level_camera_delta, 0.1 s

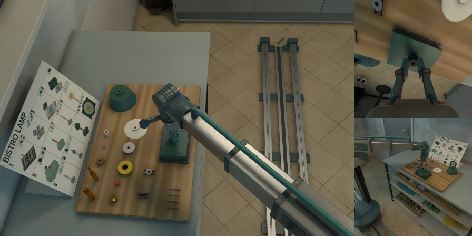R -103 1113 626, 0 100 0, -29 0 96, 21. Base. Camera 1218, -7 85 53, 100 8 0

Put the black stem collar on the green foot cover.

R500506500500500500490 B500500500
